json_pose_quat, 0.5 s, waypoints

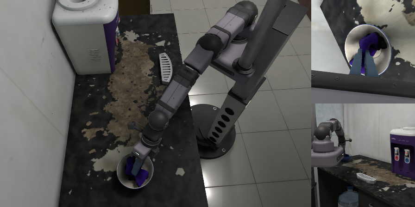R 29 721 69, -2 52 -85, 7 -85 -52, 9. Camera -179 844 989, 33 -39 -86, -76 -65 0
{"arm": {"position": [0.029, 0.721, 0.069], "rotation": [0.270, -0.962, -0.034, 0.001], "gripper": 0.009}}

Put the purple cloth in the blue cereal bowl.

{"arm": {"position": [0.030, 0.721, 0.045], "gripper": 0.046}}
